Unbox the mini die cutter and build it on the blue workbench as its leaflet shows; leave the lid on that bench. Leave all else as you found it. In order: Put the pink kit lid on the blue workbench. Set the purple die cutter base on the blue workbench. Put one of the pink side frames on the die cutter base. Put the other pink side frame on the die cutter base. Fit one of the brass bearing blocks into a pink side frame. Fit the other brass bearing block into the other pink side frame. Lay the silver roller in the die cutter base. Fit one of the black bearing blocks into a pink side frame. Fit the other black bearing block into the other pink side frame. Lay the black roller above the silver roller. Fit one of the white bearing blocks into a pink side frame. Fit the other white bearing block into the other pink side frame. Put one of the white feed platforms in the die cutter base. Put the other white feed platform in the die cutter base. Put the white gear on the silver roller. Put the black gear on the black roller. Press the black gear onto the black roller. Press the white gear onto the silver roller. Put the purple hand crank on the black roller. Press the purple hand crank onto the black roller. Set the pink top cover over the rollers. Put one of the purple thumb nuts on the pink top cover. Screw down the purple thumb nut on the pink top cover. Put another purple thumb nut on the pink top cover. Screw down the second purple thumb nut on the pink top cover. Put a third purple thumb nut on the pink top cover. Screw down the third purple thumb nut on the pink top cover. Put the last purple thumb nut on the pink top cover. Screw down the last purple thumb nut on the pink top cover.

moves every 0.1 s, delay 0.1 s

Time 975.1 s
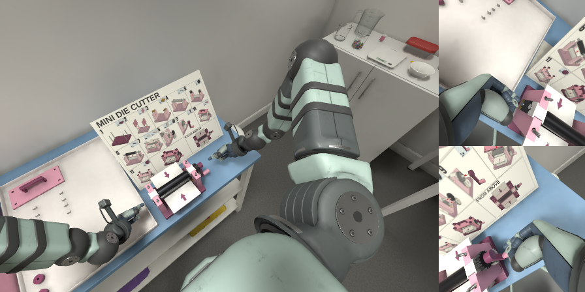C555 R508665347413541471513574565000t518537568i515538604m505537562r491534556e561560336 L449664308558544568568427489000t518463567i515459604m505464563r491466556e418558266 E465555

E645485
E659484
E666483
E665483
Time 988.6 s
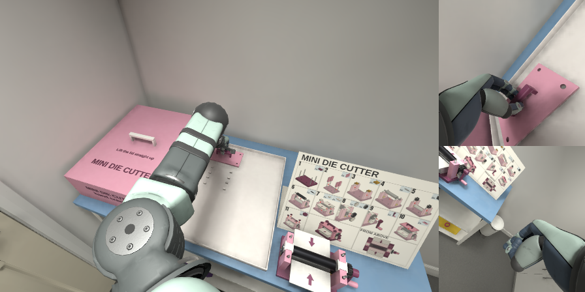C546 R632627194499600499556501583000t518537568i515538604m505537562r491534556e590522183 L509680413502600500467501406009t513472604i520450605m506450605r491466553e497577346 E554546

Lr500500498
Lr500500498
Lr500500498
hold
L499497499r500500498
L499488499
L500478498
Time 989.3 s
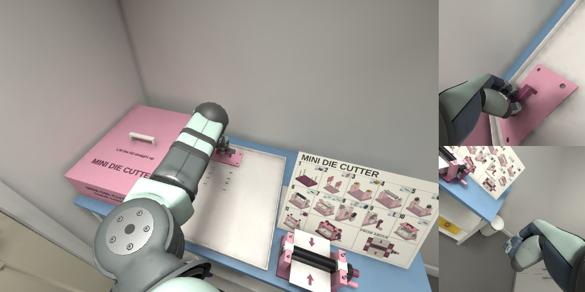C546 R632627194499600499556501583000t518537568i515538604m505537562r491534556e590522183 L509679413502600500467500406009t513472604i520450605m505450605r491466550e497575346 E554546

L503470493i498508497m500508496r500499498
L506465486
L511459479500501500500
L515456474500502500500
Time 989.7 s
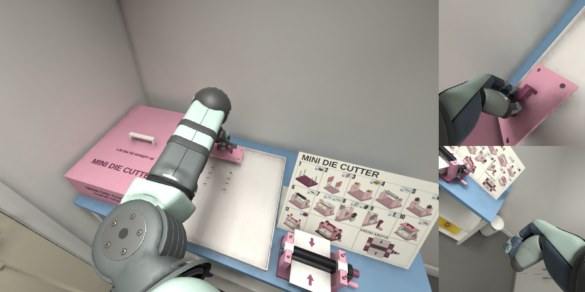C546 R632627194500600499556501583000t518537568i515538604m505537562r491534556e590522183 L511666410502600500467501406009t513472604i519450605m505450605r491465548e500559343 E554546

L516454472r500499499
L515454472500501500500
L515454472500502500500
L515454472
